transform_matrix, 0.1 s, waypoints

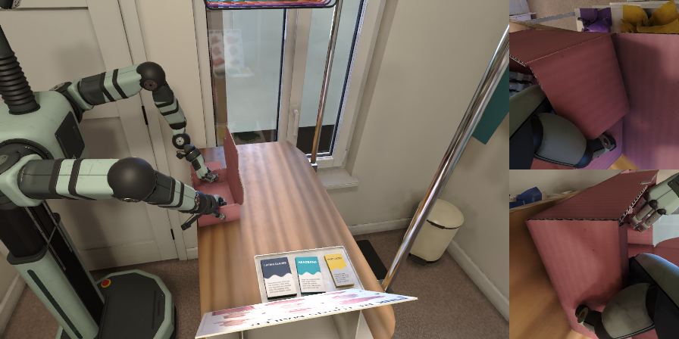R 539 -71 894, 55 -5 -83, -2 100 -7, 5, tips 13 33 101, 18 50 103, 4 52 103, -10 55 102. L 526 157 891, 72 18 -67, 7 94 33, 0, tips 14 -32 104, 18 -43 105, 4 -40 103, -10 -37 101. Base. Camera 491 -814 1661, 17 78 -60, 98 -20 1
right matrix: -0.834 -0.019 0.551 0.539 -0.054 0.997 -0.048 -0.071 -0.549 -0.069 -0.833 0.894; gripper: 0.005; thumb: 0.013 0.033 0.101; index: 0.018 0.050 0.103; middle: 0.004 0.052 0.103; ring: -0.010 0.055 0.102
left matrix: -0.687 0.070 0.723 0.526 0.284 0.942 0.178 0.157 -0.669 0.328 -0.667 0.891; gripper: 0.000; thumb: 0.014 -0.032 0.104; index: 0.018 -0.043 0.105; middle: 0.004 -0.040 0.103; ring: -0.010 -0.037 0.101
base: 0.000 0.000 0.000

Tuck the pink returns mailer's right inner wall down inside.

right matrix: -0.827 -0.009 0.563 0.546 -0.058 0.996 -0.069 -0.071 -0.560 -0.090 -0.824 0.896; gripper: 0.001; thumb: 0.017 0.053 0.093; index: 0.017 0.042 0.100; middle: 0.004 0.048 0.102; ring: -0.010 0.052 0.102
left matrix: -0.680 0.057 0.731 0.525 0.275 0.944 0.183 0.153 -0.680 0.325 -0.657 0.880; thumb: 0.016 -0.060 0.089; index: 0.016 -0.024 0.096; middle: 0.004 -0.037 0.101; ring: -0.010 -0.038 0.101
